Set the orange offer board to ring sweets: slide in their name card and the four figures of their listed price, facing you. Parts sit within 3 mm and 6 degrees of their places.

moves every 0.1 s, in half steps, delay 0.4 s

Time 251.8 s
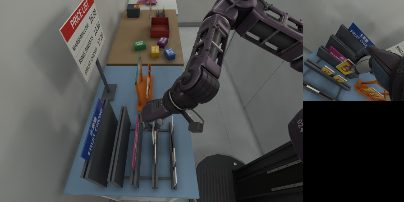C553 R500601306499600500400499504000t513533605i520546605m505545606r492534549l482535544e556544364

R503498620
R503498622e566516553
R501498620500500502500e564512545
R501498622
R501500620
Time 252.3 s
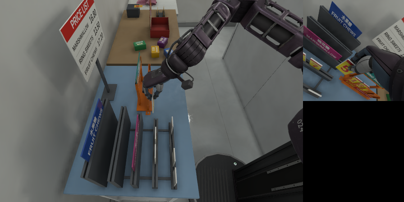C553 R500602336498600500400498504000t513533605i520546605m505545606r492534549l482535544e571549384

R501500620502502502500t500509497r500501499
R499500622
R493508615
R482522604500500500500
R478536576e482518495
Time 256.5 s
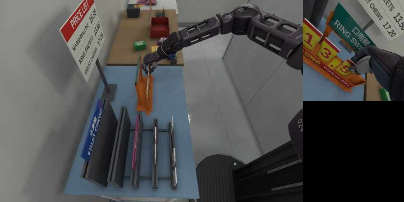C553 R496628395484599503401484500003t512531605i519548605m505547606r492535548l482535544e589568398

Rl500500501
R502490498r500500502l500500501
R504474498l500500501
R513454485t500497500i501503500m500503499r500500502
R531440460l501500501
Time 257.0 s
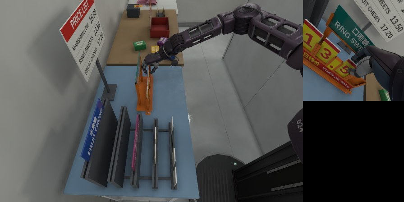C553 R496628395479598503402479500014t512526604i519552605m505553605r492534551l482533548e590568398

R543442431i500503500m500503500r500500502
R545462404
R538482385500500496500
R529496376497500492500e479494494
R523500374497500490500e459492485
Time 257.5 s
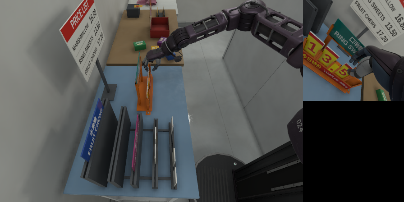C553 R499619391479598503402479500018t512524604i520555605m505555605r492534554l482533549e594565400

R521502374497502490500e450492482
R521502374497502490500e440492474
R521502374497502490500e429494465
R521502374499500490500
R521502374499500490500
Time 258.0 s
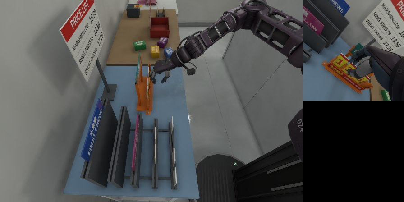C553 R507616363483599503401483501020t512523604i520556605m505556605r492534555l482533550e594564400

R521502374497500490500
R521502374497502488500e415482430
R523502374497502488500e413456412
R521502374499502490500e416434394
R521512378499502492500e425436383
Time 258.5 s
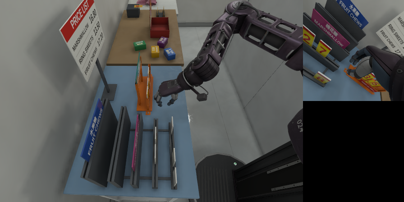C553 R512617333491600502400491502020t512523604i520556605m505556605r492534555l482533550e577563391

R520526386e437446380
R517544410e452474399
R512558443e465512430
R506556473e480532467
R503542492
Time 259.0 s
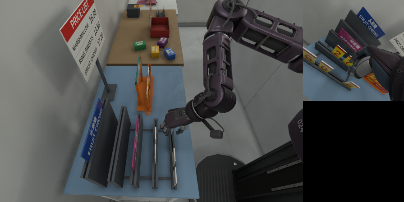C553 R517618306499600500400499504020t512523604i520556605m505556605r492534555l482533550e556553368

R502524498
R502510498
hold
hold
hold
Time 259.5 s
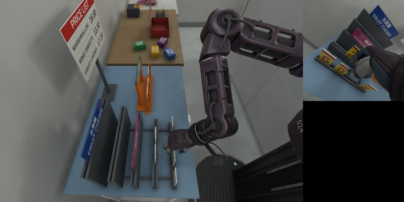C553 R519630294500600500400500504020t512523604i520556605m505556605r492534555l482533550e548554353

R498508498500500498500t501502500i500499500m500498500
R496518496t501507499i500497499m500496499r500500498l500500499
R498528496t500502500i500499500m500499500r500499500l500499500
R500532498t500505499i500497499m500497499r500500499l500500499
R500528498t500499500i500501500m500499500r500500501l500500501
R502520498t500503500i500499500m500498500r500500499l500500499
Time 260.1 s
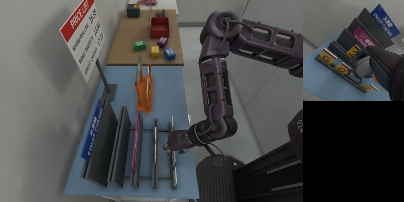C553 R519631293500600500400500504019t512524604i520555605m505556605r492534555l482533550e548555352

R502512498t500501501i500498501m500496501r500500501l500500501
hold
R500504498t500502501i500496500m500495500
Rt500504500i500495500m500494500
Rt500504500i500495500m500494500
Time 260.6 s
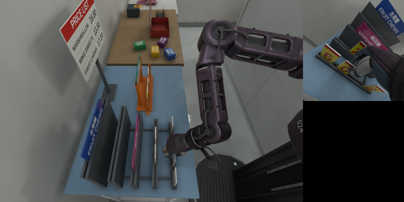C553 R519638293501600500400501504012t513528603i520553605m505552605r492534555l482533549e547561352

Rt500505500i500495500m500495500
Rt499500500i500494500m500500499
Rt500504498i500499499m500497498
Rt501509496i499498498m499495497r500500498l500500498
Rl501500498
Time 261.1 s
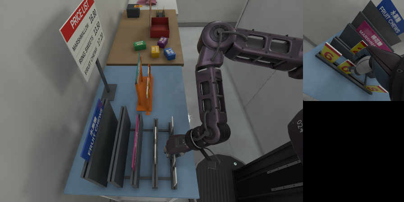C553 R518639293500600500400500504003t513531605i520548606m505545606r492534555l482533550e547562351

Rr500500497
R502492498t501508498i500497499m500495498l501500498
R502482498r500500498e502482502
R502462498e504466504
R502442498r500500498l500500498e509450507
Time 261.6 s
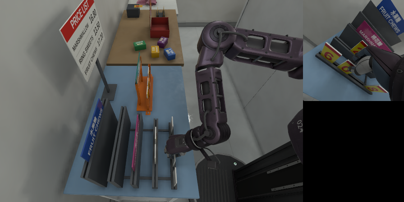C553 R518639293500600500400500504000t513532604i520545605m505545606r492534554l482533549e547562351

R502418500e515436511
R502398500e521426514
R501388510i499497499r500501498l500501499e530422524
R496392528e541428541
R492406557e553442560
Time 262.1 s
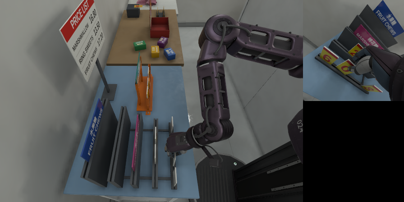C553 R519633293500600500400500504000t513532605i520545605m506544606r492534551l483533546e548556352

R486428583e560462578
R484452602500500502500e565482587
R482474612e567500587
R482488614e566512583
R481494616e566518577
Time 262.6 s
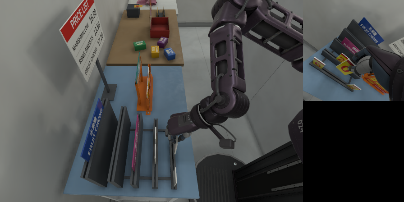C553 R518610297500600500400500504000t513532605i520546605m506544606r492535549l482534545e556539360

R480498614502500502500e565522569
R482500614e565524561
R483500616e562526554
R483498616500500502500e560524546
R481498616e553524538
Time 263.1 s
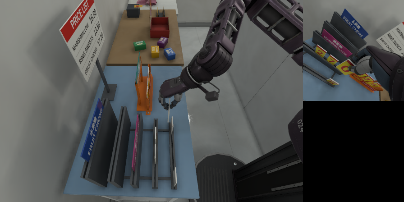C553 R513601326499600500400499504000t513532605i520546605m506544606r492535549l482534545e572539380

R481498616e546522531
R481498616502500502500e538524525
R482500614e532522520
R482500614502500502500e523520514
R481500616e513516509
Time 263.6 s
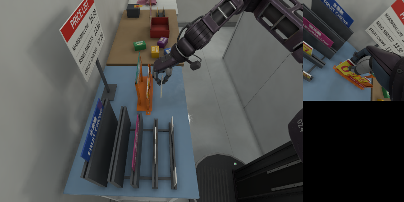C553 R508602354498600500400498504000t513532605i520546605m506544606r492535549l482534545e586545393

R481500616
R479500616
R476510606
R471524592
R473538566502500502500
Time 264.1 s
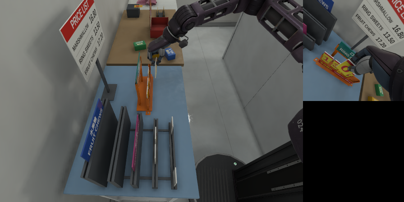C553 R504602380497600500400497504000t513532605i520546605m506544606r492535549l482534545e593550397

R481546536
R489542513
R494530500
R498516496
hold
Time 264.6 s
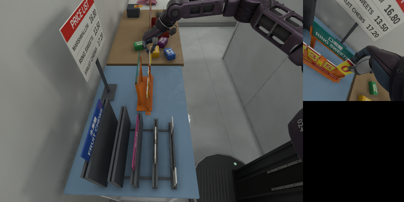C553 R497606407497600500400497504000t513532605i520546605m506544606r492535549l482534545e587556396

hold
hold
hold
hold
R502496498
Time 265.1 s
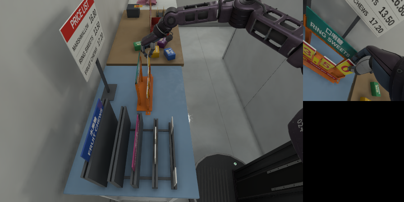C553 R495613409497600500400497504000t513532605i520546605m506544606r492535549l482534545e584560395

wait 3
R502500496502494500500
R504502496504484500500
R504506496506482500500
R504510496
R502510496t499508497r499501499l500501499
R502510496
R502510498
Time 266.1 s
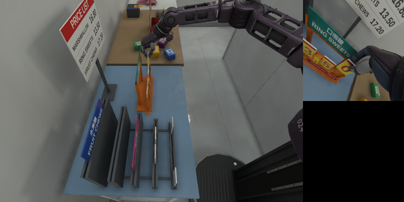C553 R495613409497600502400497499000t513532605i520546605m506544606r492535549l482534545e584560395

R502512498
R502508498
hold
hold
hold
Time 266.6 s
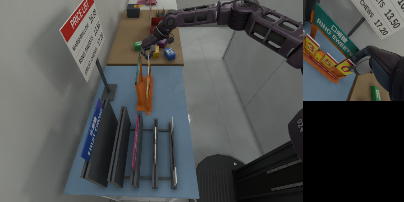C553 R496616408497600503400497495000t513532604i520546605m506544606r491535548l482535544e584562395

R504510498500500506500e506498504
R504526498501502510500e511510507
R504538498501502512500e515516507
R504544498501502510500
R504538496
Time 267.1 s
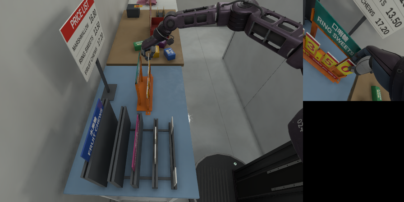C553 R496617408497600503400497495000t513532604i520546605m506544606r491535548l482535544e584563395

R504528496500500504500t500506498i499497499m500497499
R502516496500500506500t500502500i500499500m500499500
R502508498501500510500t500499500i500501500m500501500
R504502498501500514500t500497500i500503500m500503500
R506500498501500516500t500495500i500505500m500505500
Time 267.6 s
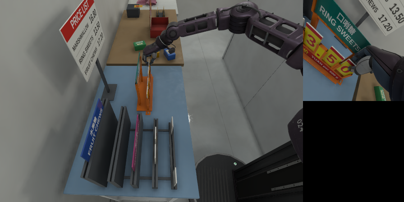C553 R496626408489599504401490496000t513532604i520546605m506544606r491535548l482535544e586566396

R506498498501500512500t500494500i500506500m500508499r500499503l500499501
Rt500497500i500503500m500505499l501498503
Rl500499503
Rr500498503
Rr500498503l500500501
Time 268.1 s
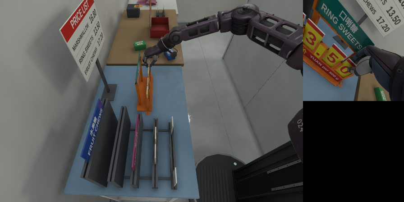C553 R496628409481598504402481496006t513529605i520549605m506547606r491535548l482535544e589568398

Rl500500501
R502490496r500500502l500500501
R502476496l500500501
R512454495t500497500i500504500m499503500r500501501l500500501
R530430494r500501501l500500501
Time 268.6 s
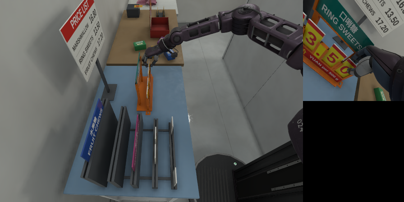C553 R496628408479598504402479496013t513526605i520552605m506552605r491533553l482534547e590568398

R550418492
R568418491m500501500l501500501
R571428489
R563442489
R547458490l500499501
